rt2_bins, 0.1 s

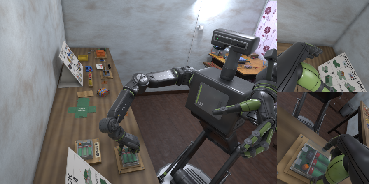R 503 -103 46, 1 1 -100, -93 35 -1, 49, tips 16 2 125, 16 88 126, 6 45 62, -10 43 56, -22 42 51. L 475 261 474, 79 -39 -48, -39 -91 10, 96, tips 15 12 123, 21 -106 124, 4 -106 125, -13 -107 122, -28 -104 102. Base. Camera 871 390 755, -53 -68 -51, -81 57 8

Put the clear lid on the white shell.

0 128 128 127 128 128 128 164 128 128 128 128 128 128 128 128 128 128 128 128 128 128 128 128 128 128 128 128 128 0 128 128 128 128 128 128 128 128 128 128 128 128 128 128 128 128 128 128
